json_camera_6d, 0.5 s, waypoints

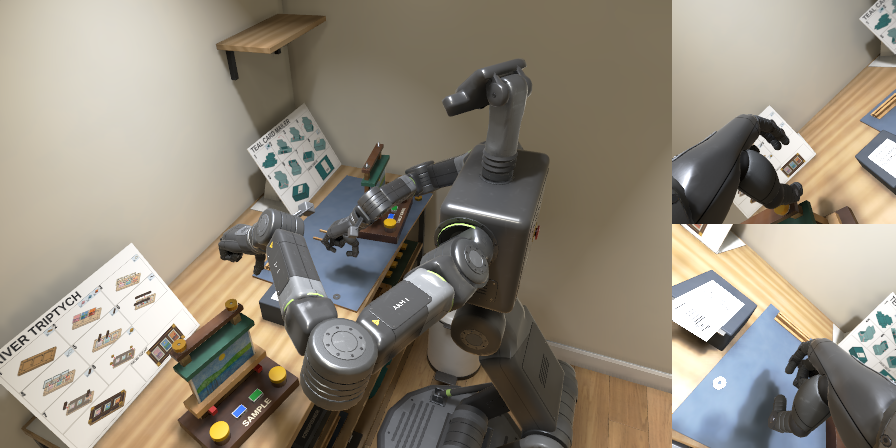R 17 89 1399, 8 79 60, -89 -21 39, 18, tips 17 24 107, 17 71 108, 7 43 74, -10 40 66, -22 39 59. L -201 83 1063, -14 69 71, 77 53 -36, 55, tips 15 -12 124, 24 -82 125, 7 -82 125, -10 -40 66, -22 -39 60. Base. Camera 1860, -7 -80 -59
{"right": {"position": [0.017, 0.089, 1.399], "rotation": [-0.440, 0.569, -0.695, -0.895, -0.209, 0.395], "gripper": 0.018, "thumb": [0.017, 0.024, 0.107], "index": [0.017, 0.071, 0.108], "middle": [0.007, 0.043, 0.074], "ring": [-0.010, 0.040, 0.066], "little": [-0.022, 0.039, 0.059]}, "left": {"position": [-0.201, 0.083, 1.063], "rotation": [0.624, -0.498, 0.603, 0.769, 0.528, -0.359], "gripper": 0.055, "thumb": [0.015, -0.012, 0.124], "index": [0.024, -0.082, 0.125], "middle": [0.007, -0.082, 0.125], "ring": [-0.010, -0.040, 0.066], "little": [-0.022, -0.039, 0.060]}, "base": [0.000, 0.000, 0.000]}

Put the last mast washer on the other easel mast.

{"right": {"position": [0.001, 0.189, 1.393], "rotation": [-0.455, 0.560, -0.692, -0.888, -0.222, 0.403], "gripper": 0.019, "thumb": [0.017, 0.024, 0.107], "index": [0.017, 0.071, 0.108], "middle": [0.007, 0.043, 0.074], "ring": [-0.010, 0.040, 0.066], "little": [-0.021, 0.039, 0.058]}, "left": {"position": [-0.201, 0.083, 1.063], "rotation": [0.624, -0.498, 0.602, 0.769, 0.529, -0.359], "gripper": 0.056, "thumb": [0.015, -0.012, 0.124], "index": [0.023, -0.082, 0.125], "middle": [0.007, -0.083, 0.125], "ring": [-0.010, -0.040, 0.066], "little": [-0.021, -0.039, 0.060]}, "base": [0.000, 0.000, 0.000]}
